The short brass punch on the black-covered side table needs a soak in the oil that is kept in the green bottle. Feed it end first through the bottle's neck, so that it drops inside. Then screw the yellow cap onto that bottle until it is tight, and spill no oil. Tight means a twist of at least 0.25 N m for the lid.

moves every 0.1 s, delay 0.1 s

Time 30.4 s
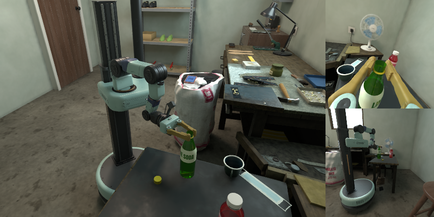C530 R529618398574500433433501426022e493568430

R499504501500500500534
hold
hold
hold
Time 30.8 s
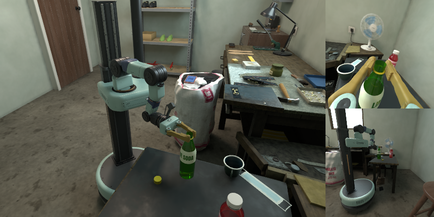C530 R529619398574500433433501426028e493570430

hold
hold
hold
hold
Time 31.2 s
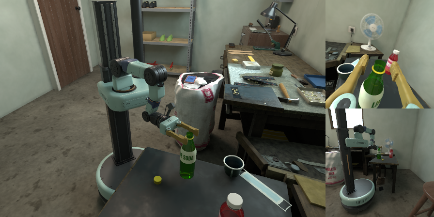C530 R529620398574500433433501426056e493570430

R500495499
R500489499500500501500
R502483498499500502500
R505479496498500504494
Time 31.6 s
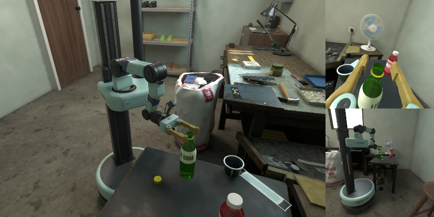C530 R529617398574500433433500426056e493567430

R513479491496499509500
R520482485493499514500
R524486479491498520500
R524489474489498525500
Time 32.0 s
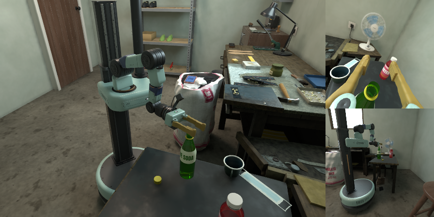C530 R536608393575507434435483426050e491555433

R518492470488498527500
R511496468489498528500
R502503467490499529500
R495510467491499529500
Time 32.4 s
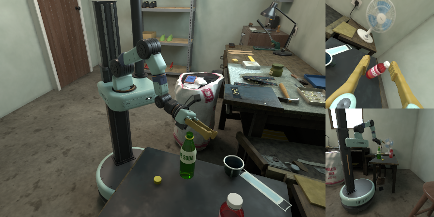C530 R543606382571522433449451429050e487546435

R487518468493498529500
R480526471495497529500
R475534476497496530500
R473538482500494530500
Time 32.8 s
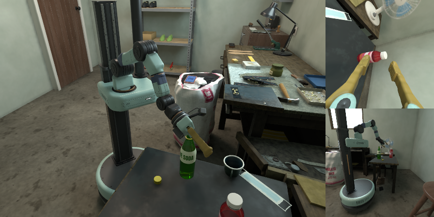C530 R537614367559544432483425436050e484547431

R471541489502493529500
R470542496504491528500
R470542503507489527500
R470540508508488526500
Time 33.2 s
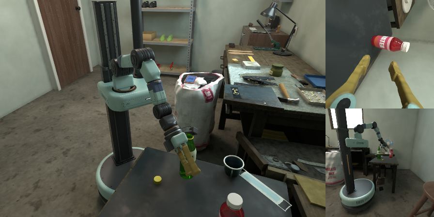C530 R525632363543567440523427435050e482553426

R471537514510486525500
R472534518511485523500
R472530522513484521500
R473527525514483519500
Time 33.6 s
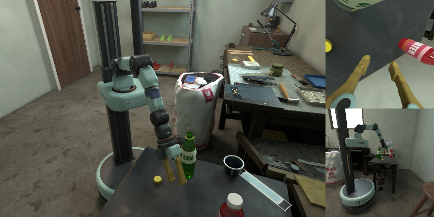C530 R513648369526587458560452437050e480558423

R475523529515481518500
R476518531516480516500
R479513531516481514500
R481509529515483512500
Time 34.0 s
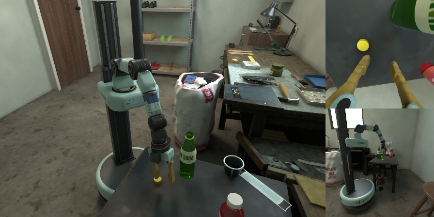C530 R502657381510598484585483451050e479561421

R485506522512487508500
R490503515508492505500
R496501507504496503500
R499500502
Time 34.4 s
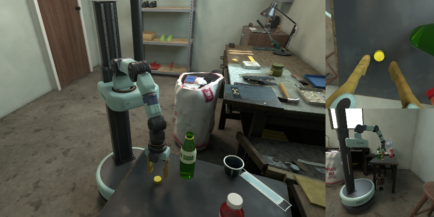C530 R496659390500600499594500465050e479563420

hold
hold
R500505501
R500510501501500499500
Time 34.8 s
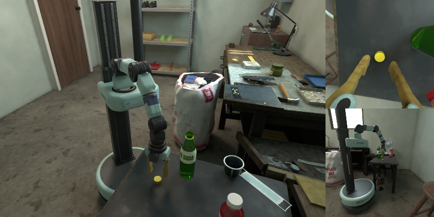C530 R496659390499600499594500465050e479563420

R500515501
R499518501
R499518501
R500515501
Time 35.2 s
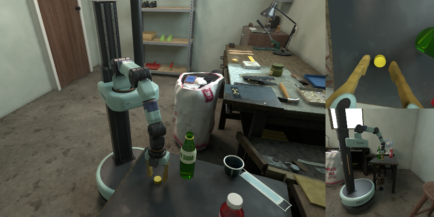C530 R496666390500600501594500465050e479568420

R500510500
R500506500
R500503500
hold
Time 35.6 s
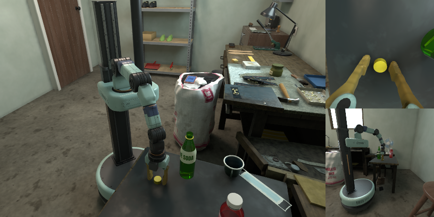C530 R496670391500600501594500465050e479573419

hold
R500500500500500500471
hold
hold
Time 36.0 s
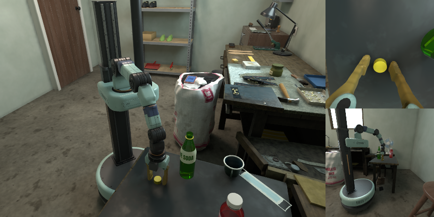C530 R496671391500600500594500465050e479573419

hold
hold
hold
hold
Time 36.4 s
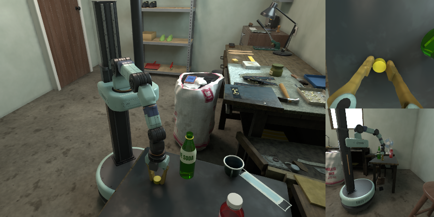C530 R496671391500600500594500465030e479573419

hold
R500498500
R500494500
R500488500
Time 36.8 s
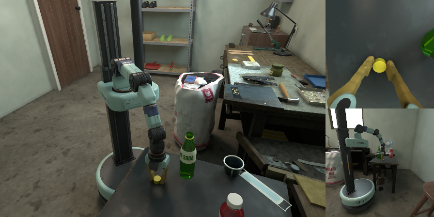C530 R496670391500600500594500465030e479573419

R500483500
R500482500
R500486500
R500492500
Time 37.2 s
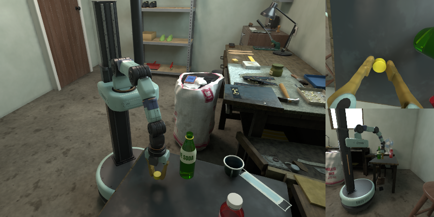C530 R496663391500600500594500465030e479567420

hold
hold
hold
R502491500499496499500
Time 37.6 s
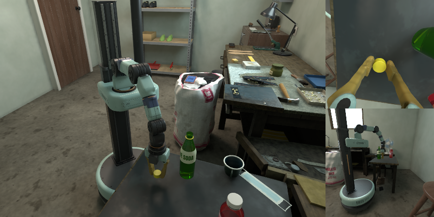C530 R496662391500600500594500465030e479565420

R504480500498492499500
R507465503497486499500
R510453508496480498500
R511446515496476498500
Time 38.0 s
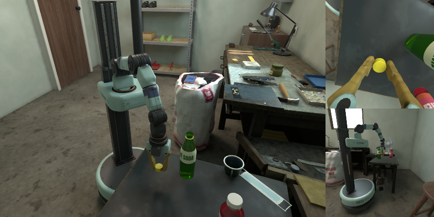C530 R498650391502600496598497481030e479557422

R512444521495475499500
R516445524494474498500
R521449524493474497500
R529455519492476495500
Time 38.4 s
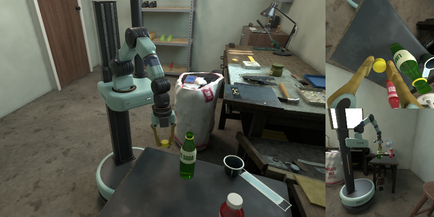C530 R504627401508599489598494518030e476536435

R535461514491479494500
R534472507492484494500
R528483501494489495500
R518493498
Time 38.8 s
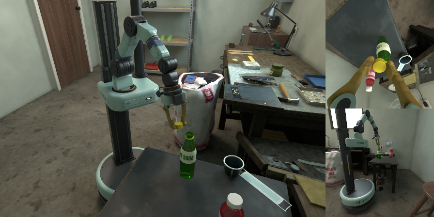C530 R517612406520596480589491545030e474528447

R508499497499498498500
R503501498
hold
hold
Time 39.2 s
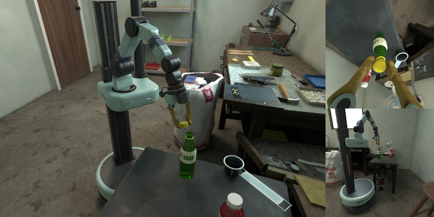C530 R521611405523595479587489549030e475528447

hold
R502502498
R506504495
R509506493500501500500
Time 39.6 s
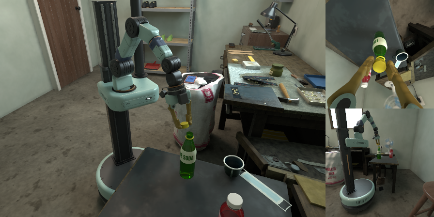C530 R522612405523595479587489548030e475529446

R509508492
R507508494
R504506496
R503504498
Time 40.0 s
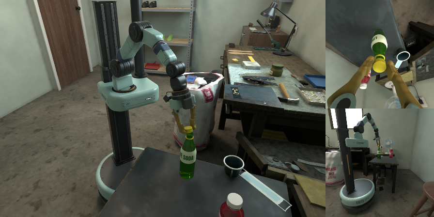C530 R525615402523595479587490548030e479532443

R502503498
R502502498501500501500
R502501498503500503500
R502501498506500506500
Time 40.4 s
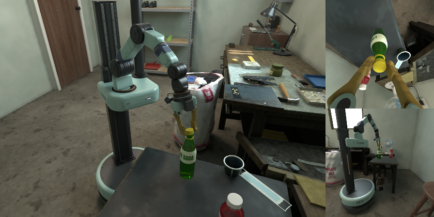C530 R526616401522596480587490548030e480534442

R501501498508500508500
R501502499509500509500
R500502500509500509500
R500503500508500508500
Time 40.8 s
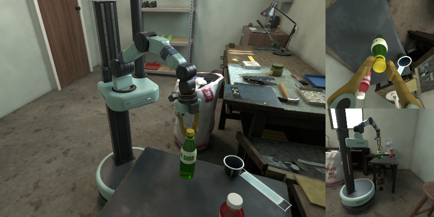C530 R527617401509599492588496547030e485540438

R500504500506500506500
R500505500504500504500
R499504500502500502500
R500502500
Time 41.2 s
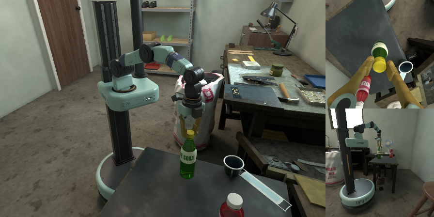C530 R527618401500600500588500547030e489549435

hold
hold
hold
hold
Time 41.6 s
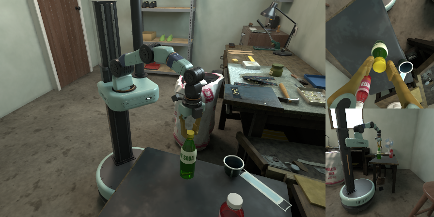C530 R527619401500600500588500547030e489550434

hold
hold
hold
hold
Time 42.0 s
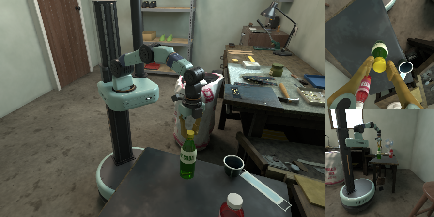C530 R526618401500600500588500547030e489550434

hold
hold
hold
hold
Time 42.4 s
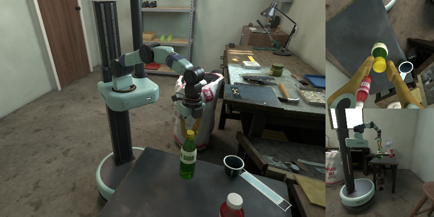C530 R526618401500600500588500547030e489550434

hold
hold
hold
hold
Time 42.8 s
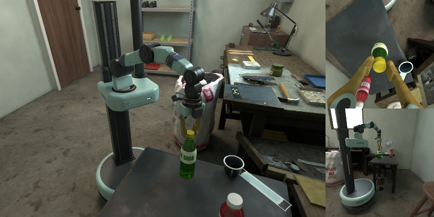C530 R527618401500600500588500547030e489550434

hold
hold
hold
hold
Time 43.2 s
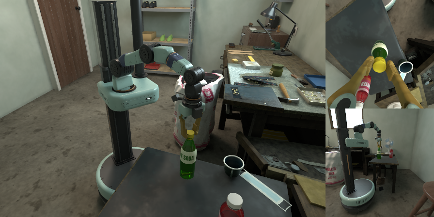C530 R527618401500600500588500547030e489550434

hold
hold
hold
hold
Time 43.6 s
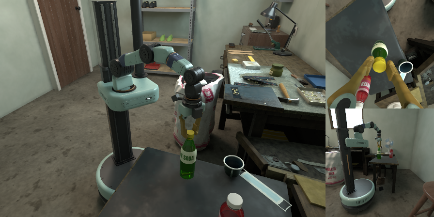C530 R526618401500600500588500547030e489550434

hold
hold
hold
hold
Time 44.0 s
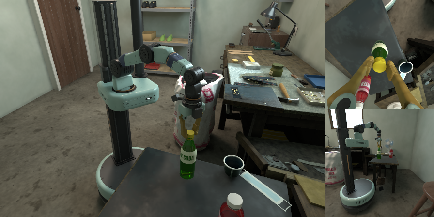C530 R526619401500600500588500547030e489550434

hold
hold
hold
hold
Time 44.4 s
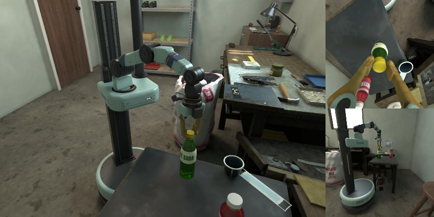C530 R526619401500600500588500547030e489550434

hold
R500504500
R500506500
R500507500
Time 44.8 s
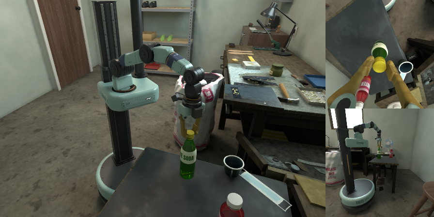C530 R526619401500600500588500547030e489550434

R500508499501502500500
R501508499501510500500
R501508500501520501500
R502509500501533501500
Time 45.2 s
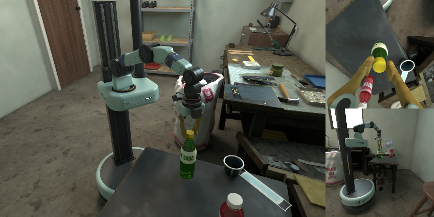C530 R526619401501600500593499537030e489550434

R502509499501543500500
R501509499501547500500
R502508499501548501500
R502508499501549501500
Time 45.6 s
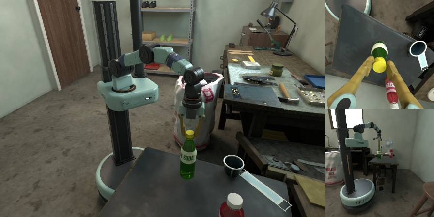C530 R527619401501600500597499476030e489550434

R502508499500549501500
R501508499500548500500
R501508498501548500500
R501508498501548500500
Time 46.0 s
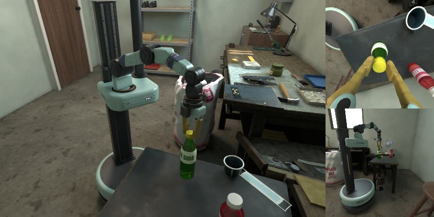C530 R527619401501600499558499418030e490551434

R501508498501548500500
R501508498501549500500
R501508498501549500500
R500508498501548500500
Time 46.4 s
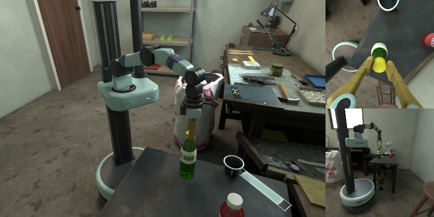C530 R527619400501600500490500401030e490552434

R500508498501548500500
R500508498501549501500
R500508498500549501500
R500508499500548500500
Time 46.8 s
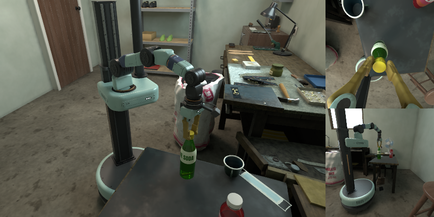C530 R527619400500600500427500432030e490553433

R499508499500548500500
R499508498501548500500
R499508499501548500500
R499508499500549501500
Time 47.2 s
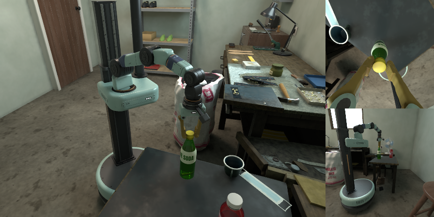C530 R527619400501600500400501495030e490552433

R500508499500549501500
R500508500501548500500
R499508500501547500500
R499508500500539500500
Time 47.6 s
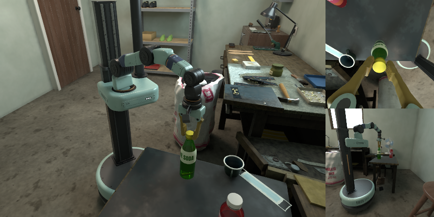C530 R526619400501600500421501562030e489552433

R500508500500528501500
R500508500501515501500
R501508499
hold
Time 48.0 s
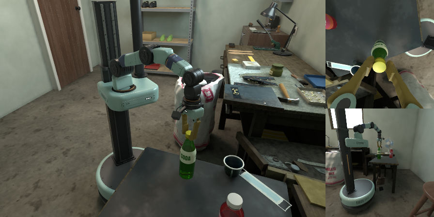C530 R526619400500600500447500585030e489551434

R500508499500501500500
hold
hold
hold
